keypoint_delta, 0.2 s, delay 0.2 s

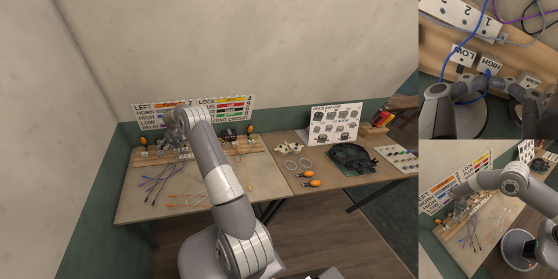R -240 819 746, -7 99 12, -85 0 -52, 0, tips 0 -13 159, 30 124 157, 0 10 161, -30 125 157. Base. Camera 890, 0 71 71, 100 0 0

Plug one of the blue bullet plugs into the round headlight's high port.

R500502500500501499500501499t500516489i500490508m500475482r500490508 B500500500
